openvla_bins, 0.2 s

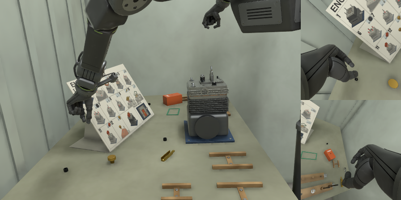R 295 -342 1273, 8 96 28, -70 -15 70, 14, tips 14 20 91, 14 57 92, 5 37 62, -8 34 56, -18 32 50. L -210 64 859, 10 96 27, 74 11 -66, 4, tips 12 -27 104, 13 -52 105, 5 -37 62, -8 -33 56, -18 -33 50. Base. Camera 1184, -8 -96 -27

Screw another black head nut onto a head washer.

128 128 128 128 128 128 46 128 128 128 128 128 128 128 128 128 128 128 128 128 128 128 105 163 129 124 86 117 14 128 128 128 128 128 128 128 128 128 128 128 128 128 128 128 128 128 128
